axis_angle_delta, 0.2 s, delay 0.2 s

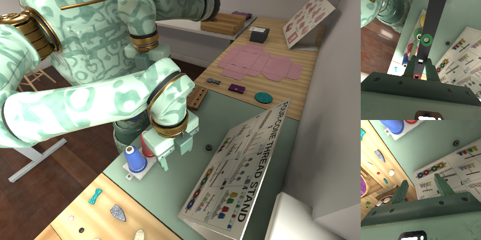R 530 -221 242, 0 1 -100, 26 97 1, 68. L 358 -82 306, 0 0 -100, 97 26 0, 26. Base. Camera 668 -369 604, -41 52 -75, 83 56 -6

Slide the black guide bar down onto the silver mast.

right position: 0.0 0.0 0.0
left position: -1.9 -2.8 0.1; rotation: -0.02 -0.01 -1.00 14.0; gripper: 1.5
